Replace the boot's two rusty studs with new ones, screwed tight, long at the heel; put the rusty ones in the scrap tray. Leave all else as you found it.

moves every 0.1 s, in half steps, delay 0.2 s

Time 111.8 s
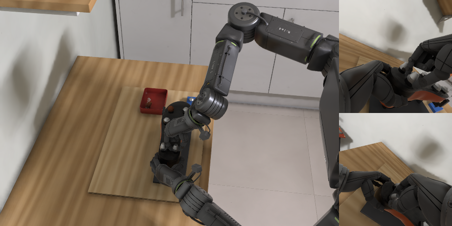C542 R502740473502600499407502536005t511527604i514552605m506537553r492534549l482534544e549667528 L498751472513526596599500487059t512495604i518423606m504424606r489425602l477427592e573749380

R502496502504630500500t505518494r500501499l500501500e486432345
R502496500504610500500e495462374
R502496500502576500500t503510497i501492497e499482414
R502496500502542500500t499501500i500501500r500499501l500499500
R502496500500516500500t499500500i500501500
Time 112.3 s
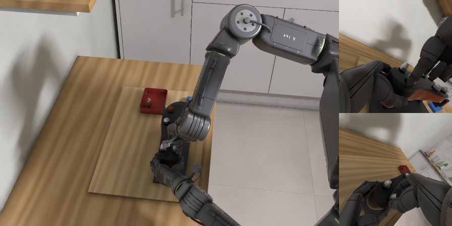C542 R502740473500600499474501597006t512526604i514552605m506538553r492535547l482535543e545653498 L498751472513526596599500487059t513495604i518423606m504424606r489425602l477427592e573749380

Rt499499500i500501500
Rt500498499i500502500
Rt500498499i500502500
Rt500497500i500503500
Rt501497500i500501500m500499502r500500501l501500501
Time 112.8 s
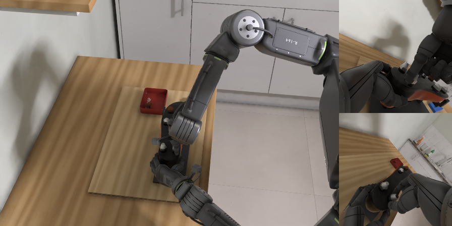C542 R502740473500600499486501599010t511524604i514555605m506538553r492534548l482534543e545652496 L498751472513526596599500487059t513495604i518423606m504424606r489425602l477427592e573749380

Ri499502500m500500505r500500503l501499503
Rt501498500m500500506
Rm500500505l500499505
Rt501499500i500501500m500500502r500500502
Rm500500502
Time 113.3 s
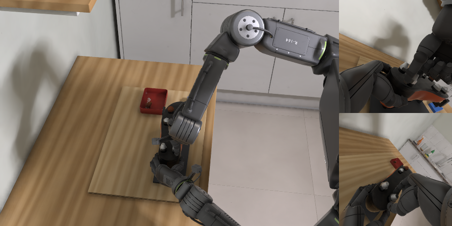C542 R502740473500600499486501599015t512520604i513558605m506537559r492534551l482533547e545652496 L498751472513526596599500487059t513495604i518423606m504424606r489425602l477427592e573749380

Rr500500502
Rm500500502l500500501
Rr500500502
R504500502500484500500m500500502
R504500502502456500500
R504500502502422502500r500500501e508482540 Lt502470495i499517500m500510498r501505500
R504498500500392502500e513484571
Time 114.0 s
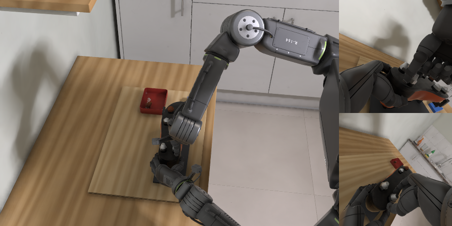C542 R502740473501600500481501598015t512520604i513559605m506537562r492534555l482532550e546651497 L498751472513526596599500487059t513495604i518423606m504424606r489425602l477427592e573749380

R504498500498374500500e514506611
R504498500498364500500e521520631
R504500500498362500500e528548653
R502498500498360502500e540562656
R502498502498362502500e546566640
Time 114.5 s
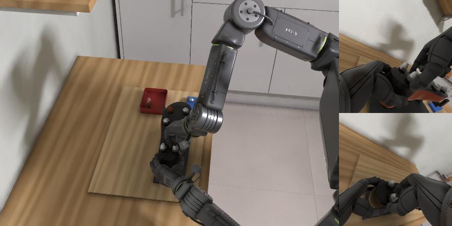C542 R502740473501600500414501551015t512520604i513559605m506537562r492534555l482532550e549652519 L498751472513526596599500487059t513495604i517423606m503424605r490425602l477427592e573749380

R502498504498360502500t500500501e550550612
R504500504498370502500e539528572
R502500502498388502500
R500498502498408502500e510494510
R496496500498416502500e505532518
